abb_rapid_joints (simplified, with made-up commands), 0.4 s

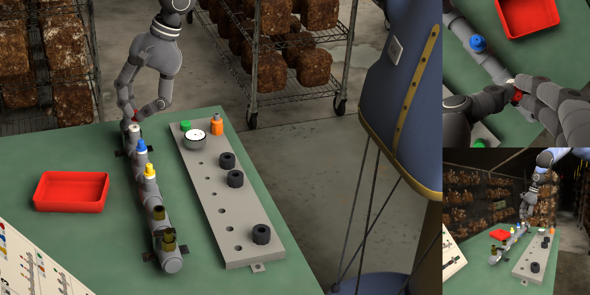R joints 133 31 -125 126 -59 1 -141, 705 -122 116, 37 3 -93, 73 -63 27, 2, tips 0 -13 176, 15 7 176, -15 15 179. Torso joints 570. Camera 832 1075 862, -21 -79 -58, -97 25 1
MoveAbsJ [132.9,31.1,-125.0,126.3,-59.0,1.0,-140.9], v10, fine, tool0;
g_MoveTo 1.7;
Set_thumb [0.0,-13.4,176.3];
Set_index [15.2,6.7,176.4];
Set_middle [-15.2,14.9,178.7];
Set_torso [570.0];

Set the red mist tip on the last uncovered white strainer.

MoveAbsJ [131.9,29.7,-125.2,125.7,-59.2,-0.4,-140.5], v40, fine, tool0;
g_MoveTo 0.0;
Set_thumb [0.0,-8.8,174.7];
Set_index [15.2,6.4,176.9];
Set_middle [-15.2,8.1,176.5];
